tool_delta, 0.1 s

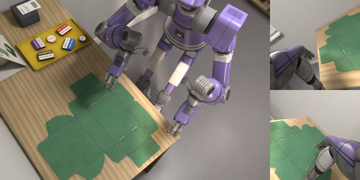R 48 1037 635, 0 100 0, -55 0 -83, 96, tips 15 -12 123, 21 106 124, 4 106 125, -13 107 122. L 323 1057 446, 0 100 0, 55 0 83, 96, tips 15 12 123, 21 -106 124, 4 -106 125, -13 -107 122. Base. Camera 1201, 11 87 49, 99 -13 0

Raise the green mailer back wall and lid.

R500500500 L500500500 B504514501
